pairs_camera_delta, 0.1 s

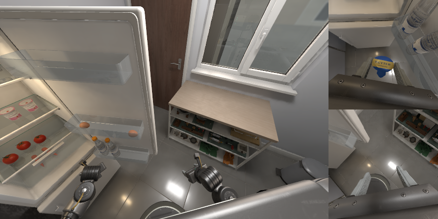R 153 358 657, -20 32 93, 90 -31 30, 73. L -442 407 723, -36 41 84, 71 -46 54, 60. Base. Camera 975, 0 -72 -70

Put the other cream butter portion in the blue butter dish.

R: position x=+0 y=+0 z=+0 | L: position x=-47 y=+36 z=-45 rotation rx=-2.0 ry=-9.3 rz=-9.1 grip=-1 | base forward=+0 left=+0 turn_left=+0.0
